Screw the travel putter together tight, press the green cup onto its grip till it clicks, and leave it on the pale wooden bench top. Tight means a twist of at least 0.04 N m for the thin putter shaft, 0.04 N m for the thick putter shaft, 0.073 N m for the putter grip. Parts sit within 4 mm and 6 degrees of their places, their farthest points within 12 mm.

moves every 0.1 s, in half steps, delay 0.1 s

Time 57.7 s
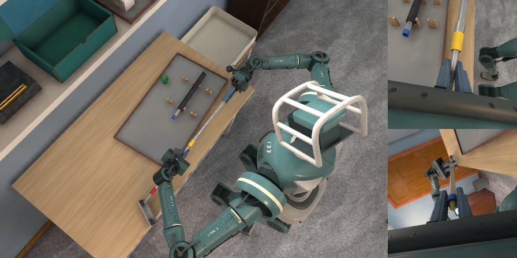C568 R547807409438525426525596512017e656796456 L507828358542558570579515440010e507780249

R449526431496498502500 L447508428495498504500
R449526431498498503500 L447510428495498504500
R452528431497498505500 L448510429495498504500
R452528434495498504500 L449508431495498504500
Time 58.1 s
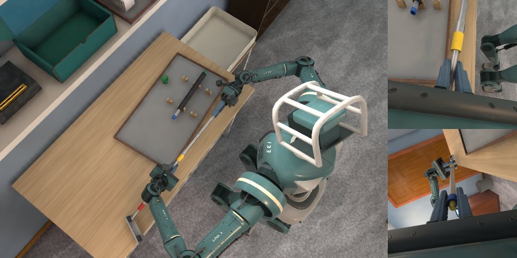C568 R536813394438522425522597509017e642804454 L495831342540561568579516440010e512775243

R456526439496498502500 L453510436495498504500
R465526451498498503500 L461512449
R475528465 L473516464498498503500
R486526481 L486514481
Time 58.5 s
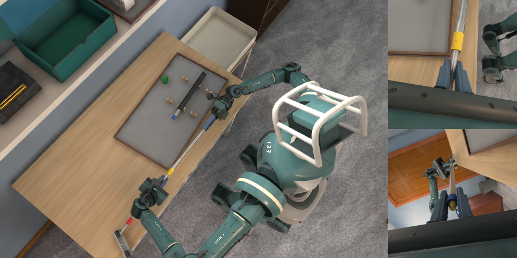C568 R526818381438518424520598507017e629811450 L485834328538563567578517440010e514773240

R495522492 L494514491
R499516497 L498508499
R500512500 L500504500
hold
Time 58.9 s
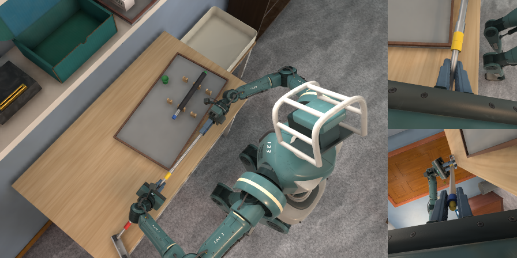C568 R524822378438518424519598507017e627814448 L483837325537564567578517440010e514774240

hold
hold
L501502503500500500514
hold
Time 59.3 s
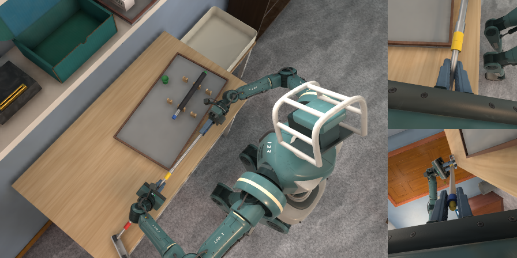C568 R524823378438517424519598507017e627815447 L483838325537564567578517440010e514774240

hold
L501502498
L503498502
L507488507498500499500
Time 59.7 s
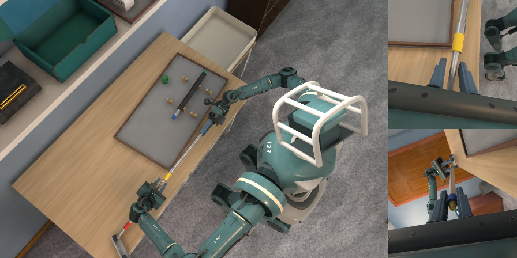C568 R524823378438517424519598507017e627815447 L483838326537564567578518440024e513774241

L516474520498500499508
L531460537
L545454553
L557454567499500497500
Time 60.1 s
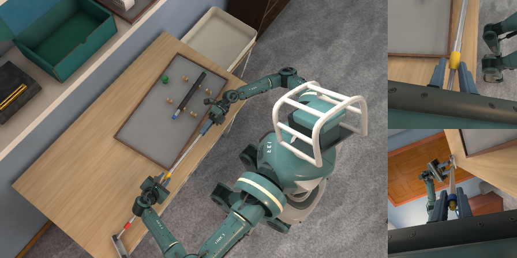C568 R524823379438517423519598507017e627815447 L488831332537565566578517440024e514773240

L561460575
L562472578498500499500
L561482575e473514530
L561490572499500497500
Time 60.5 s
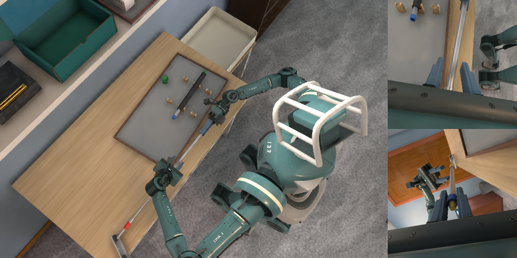C568 R524823378438517423519598507017e627815447 L502823348538565566578515440032e511775243

L558494573
L559498574
L556502569498502499500
L550508563
